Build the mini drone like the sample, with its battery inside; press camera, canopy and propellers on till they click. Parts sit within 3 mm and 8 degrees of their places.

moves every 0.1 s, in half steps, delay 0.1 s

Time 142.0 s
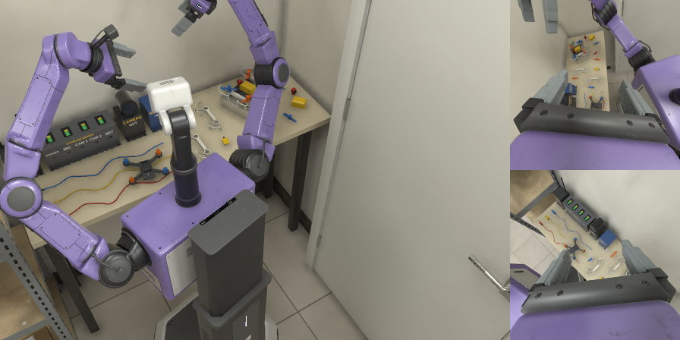C549 R452705572437577513510492599094e522739558 L432704512559563551535536414094e376724425

hold
R500500500
hold
hold
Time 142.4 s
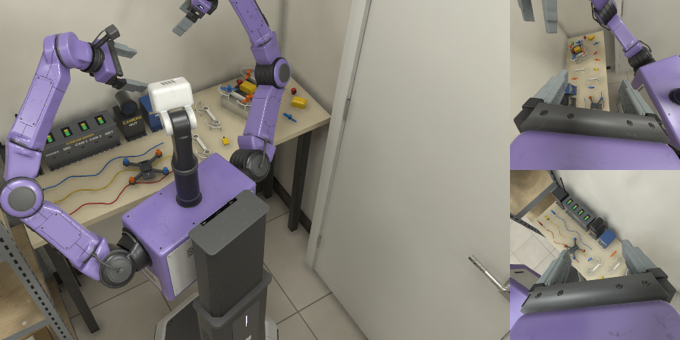C549 R453705571437577513510491599094e522739558 L433704512559563551535536414094e376724425

hold
hold
hold
hold
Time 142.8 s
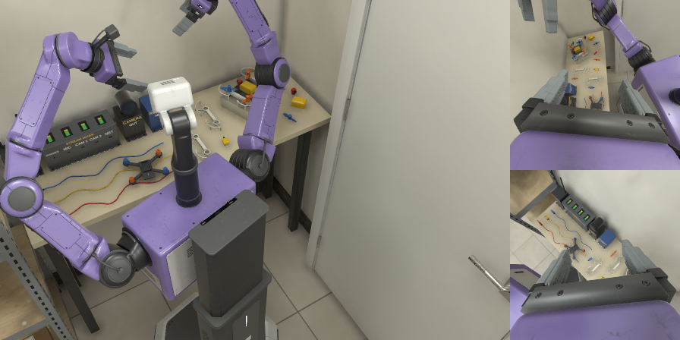C549 R453705571437577513510492599094e522739558 L433704512559563551535536414094e376724425

R507508510500504500494 B500500500
R517520525499508499500
R536542551497514497500
R552560574497520494500
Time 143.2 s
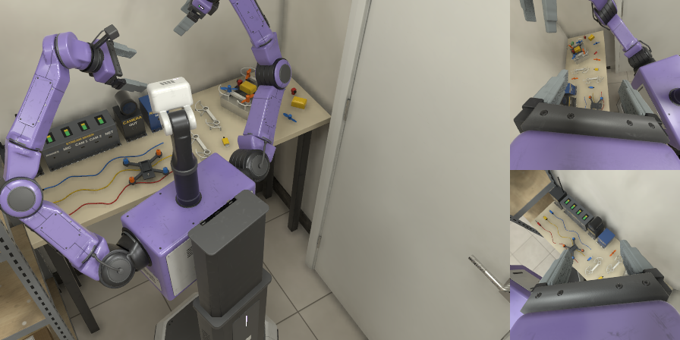C549 R455707574438577515514492599088e524741559 L433704511559563551535537414094e376724425

R566578592496526493500
R574586601496528493500
R575592602496530493500
R575594602496530493500
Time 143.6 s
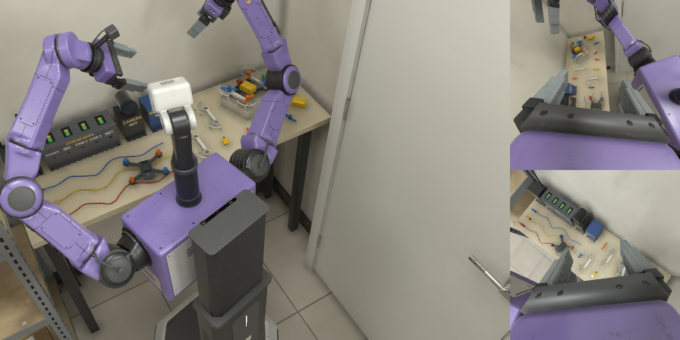C549 R466720590443579522527493596088e533750561 L433704512559563551535536414094e376724425

R574596601496530493500
R572598599493530493500
R572600599493528493500
R571600598493528493500
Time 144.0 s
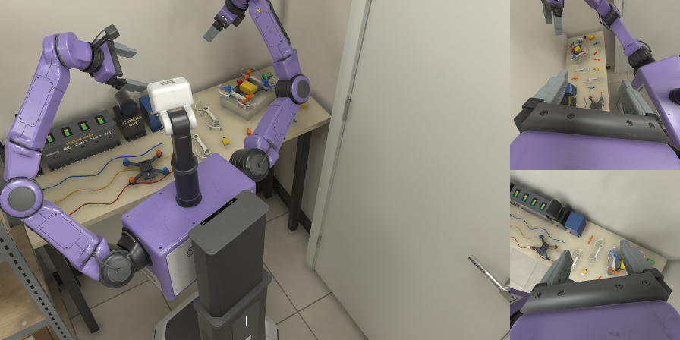C549 R478736605450582528542495590088e541760561 L433704512559563551535536414094e376724425

R571600598495528494500
R573600596495528494500
R573602596495530494500
R573602596495530494500
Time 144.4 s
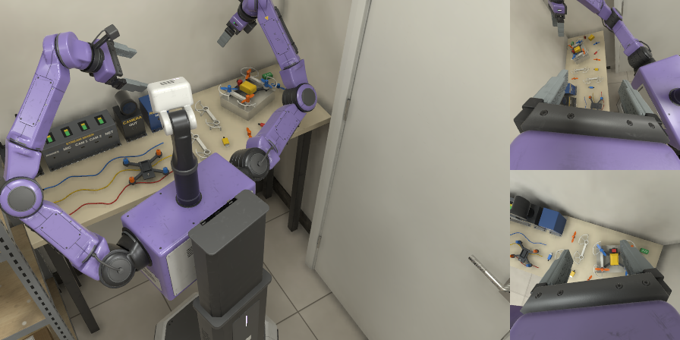C549 R489752621457585532556497583088e546768560 L433704512559563551535536414094e376724425

R571602595495528494500
R570602593494528497500
R570604593494528497500
R568604592494528497500
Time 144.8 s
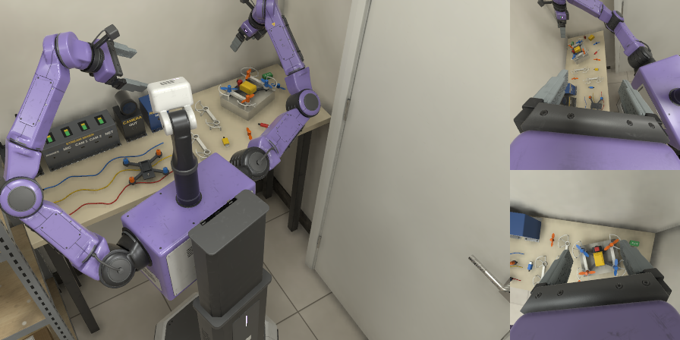C549 R500768636465587535568498574088e549774559 L433704512559563551535536414094e376724425

R568606592493528495500
R568604592494528497500
R567606590494528497500
R566606589494528497500
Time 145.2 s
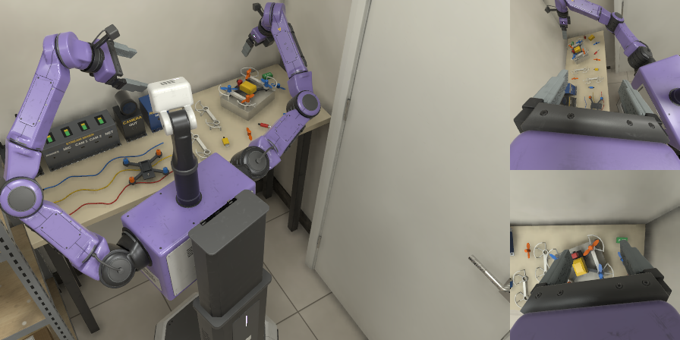C549 R511785651472589536578499563088e548775559 L433704512559563551535537414094e376724425

R563606586494526497500
R559602579494524497500
R547594563497518497500
R531582542499514499500
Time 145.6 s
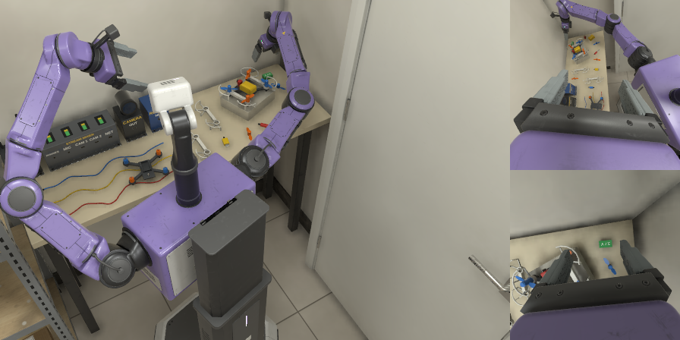C549 R521802663478591536586500552088e543774563 L433704512559563551535537414094e376724425

R516564523
R505544509
R500524503
hold
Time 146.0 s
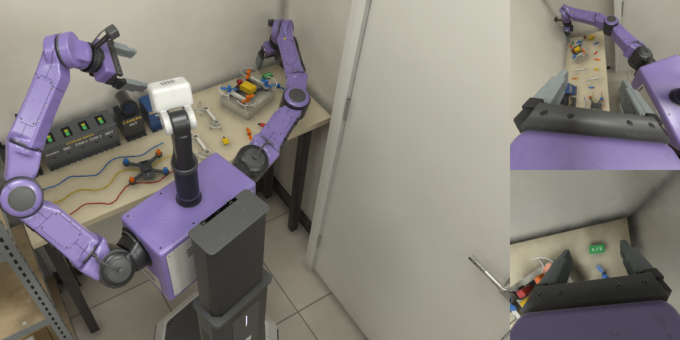C549 R523811666480591537587500549088e542776564 L433704512559563551535536414094e376724425

hold
R500500500
hold
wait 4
R499510501500500500468
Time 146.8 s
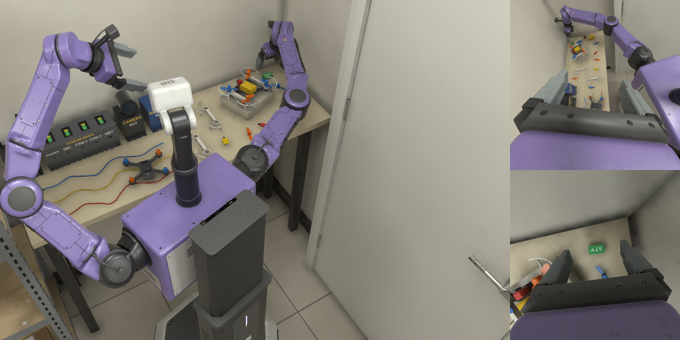C549 R523811666479591537587500549088e542776564 L433704512559563551535536414094e376724425

R497524503
R494548505500502500500
R494564508500504500500
R494568508
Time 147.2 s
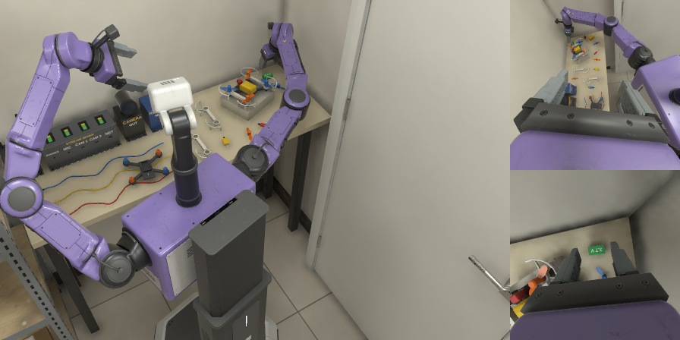C549 R523815667480591537588500548056e542777564 L433704512559563551535536414094e376724425

R497562506
R497548503
R500536500
hold
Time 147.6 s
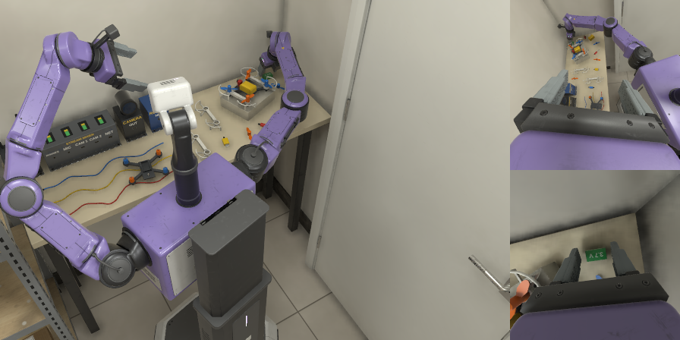C549 R522825668480591537588500547056e542779564 L433704512559563551535536414094e376724425

hold
R500502500
hold
hold
R500500500500500500460
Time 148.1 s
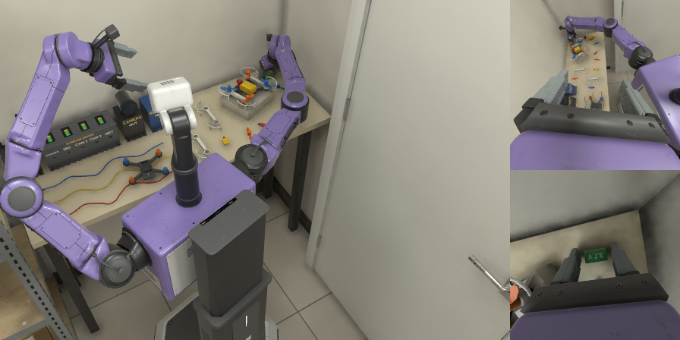C549 R522827668480591537588500547056e542779564 L433704512559563551535536414094e376724425

R500500500500500500460
R500500500500500500460
R500500500500500500490
R499500499500500500490
R499500499500500500490
hold
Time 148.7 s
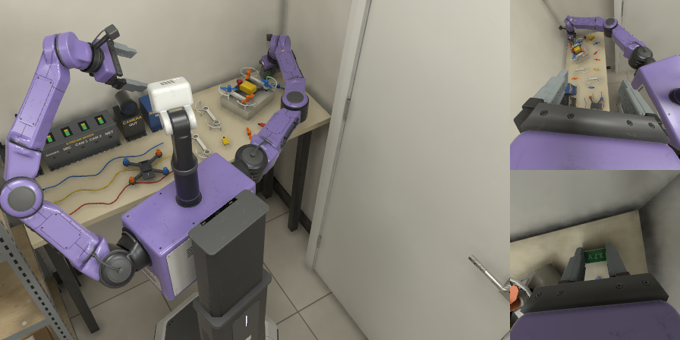C549 R522827668480591537588500547039e542779564 L433704512559563551535536414094e376724425

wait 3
R500484500
R500466500
R500436500
R499414499
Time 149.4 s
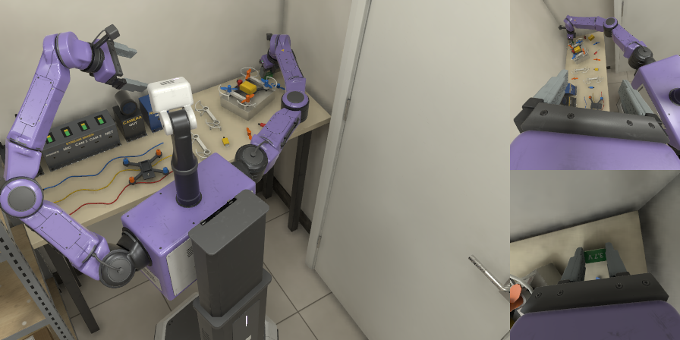C549 R522824668480591537588500547039e542778564 L433704512559563551535536414094e376724425

R495388494
R486374485500496500500
R469378463500488500500
R449392438500480500500
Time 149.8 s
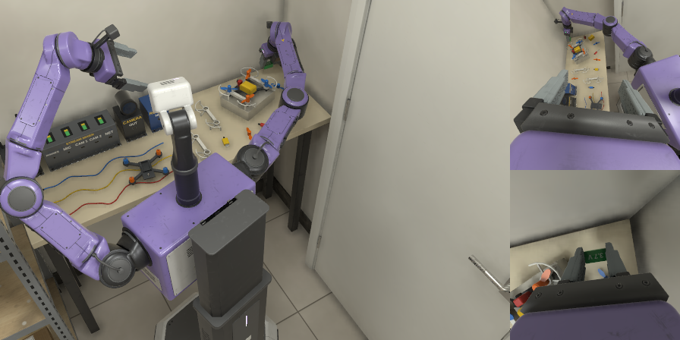C549 R521807667480591537588500548039e541774564 L433704512559563551535536414094e376724425

R428420414500472500500
R415444396500468500500
R406464386497464500500
R403476380497462500500
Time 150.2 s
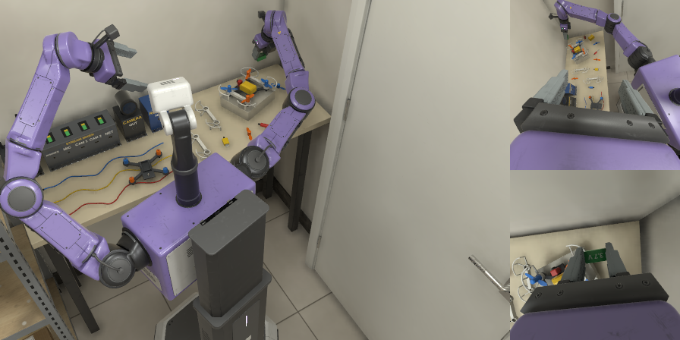C549 R510794654475590535580499560039e548776560 L433704512559563551535536414094e376724425

R403484380497460500500
R402488379499460501500
R402494379499460501500
R402496379499460501500
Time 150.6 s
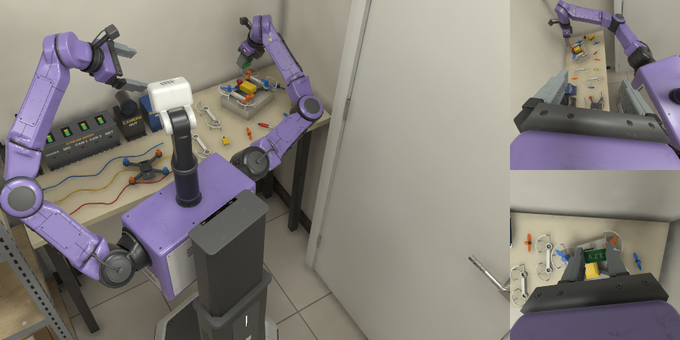C549 R495791636468590529566499575039e553780556 L433704512559563551535536414094e376724425

R402502379497460500500
R402504379497460500500
R400506377497462500500
R400508377499462501500
